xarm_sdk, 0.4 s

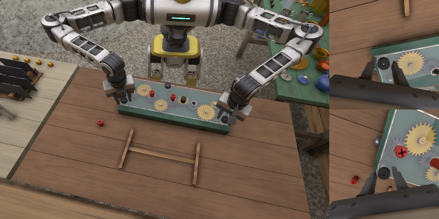R 390 -227 925, 0 0 -100, -36 93 0, 40. L 460 202 923, 0 0 -100, -56 -83 0, 40. Base. Camera 809 -50 1559, -51 0 -86, -4 100 2
right.set_servo_cartesian([390.4, -226.8, 924.6, 180.0, -0.2, -158.6])
right.set_gripper_position(309)
left.set_servo_cartesian([459.9, 201.5, 923.1, -180.0, 0.1, -34.3])
left.set_gripper_position(309)
base.move(0.0, 0.0, 0.0)

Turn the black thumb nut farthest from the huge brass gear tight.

right.set_servo_cartesian([390.5, -226.6, 925.0, 179.9, -0.1, -135.7])
right.set_gripper_position(0)
left.set_servo_cartesian([460.2, 201.9, 922.9, -180.0, 0.2, -2.2])
left.set_gripper_position(314)
base.move(-0.2, 0.0, 0.0)
